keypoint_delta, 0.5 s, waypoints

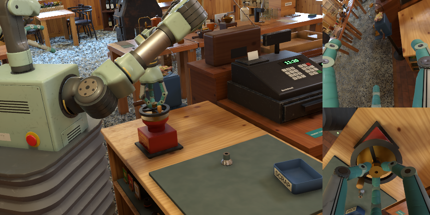R -79 520 1381, 0 100 0, 76 0 65, 23, tips 0 -19 146, 17 10 146, -17 10 146. L -513 289 1525, 55 50 67, 72 11 -68, 142, tips 0 82 147, 71 -41 147, -71 -41 147. Base. Camera 1590, -4 36 93, 100 10 0

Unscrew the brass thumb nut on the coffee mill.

R499498500536500499465500500t500513494i483489490m517493492 L500500500 B500500500
